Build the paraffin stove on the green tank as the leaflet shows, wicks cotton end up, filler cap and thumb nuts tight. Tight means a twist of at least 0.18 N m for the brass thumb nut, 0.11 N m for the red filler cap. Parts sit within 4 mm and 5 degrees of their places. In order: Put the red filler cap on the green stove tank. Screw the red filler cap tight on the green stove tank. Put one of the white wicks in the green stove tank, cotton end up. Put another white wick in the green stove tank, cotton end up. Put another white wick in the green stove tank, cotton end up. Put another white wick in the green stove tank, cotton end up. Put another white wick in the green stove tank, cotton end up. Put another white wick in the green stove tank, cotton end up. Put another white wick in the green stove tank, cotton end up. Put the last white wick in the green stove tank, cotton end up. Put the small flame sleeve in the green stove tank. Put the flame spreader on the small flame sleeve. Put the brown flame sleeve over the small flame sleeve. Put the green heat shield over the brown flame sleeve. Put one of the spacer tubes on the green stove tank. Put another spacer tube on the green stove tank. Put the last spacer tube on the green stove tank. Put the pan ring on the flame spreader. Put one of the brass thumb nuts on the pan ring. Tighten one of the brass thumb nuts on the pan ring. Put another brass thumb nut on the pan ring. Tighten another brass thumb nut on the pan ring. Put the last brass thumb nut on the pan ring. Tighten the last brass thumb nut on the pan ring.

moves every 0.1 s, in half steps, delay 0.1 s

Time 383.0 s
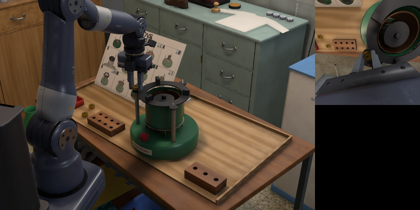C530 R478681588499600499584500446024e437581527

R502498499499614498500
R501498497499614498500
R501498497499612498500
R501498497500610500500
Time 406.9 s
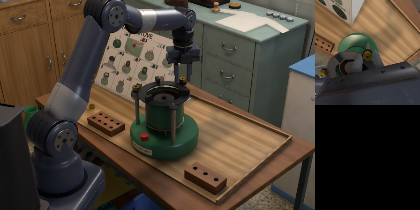C530 R520680601500600500593500536032e462596545

R499498498498390501500
R499498498498390501500
R497500499500388500500
R497500499500386500500
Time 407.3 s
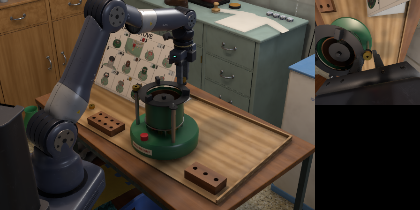C530 R520680601500600499545501589032e462596545

R499498498500390500500
R499498498500406500500
R499498498500428500500
R500498500500458500500
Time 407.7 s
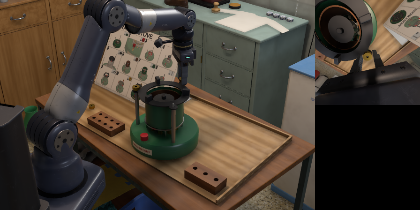C530 R520680601500600499471501596032e462596545

hold
R499500498
hold
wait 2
R499498498500528500489
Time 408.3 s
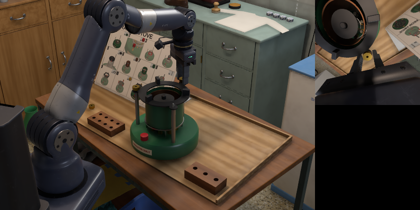C530 R520680601500600499460501592032e462596545

R499498498500560500500
R499500498502586499500
R499500498502604499492
R499500498500610500500
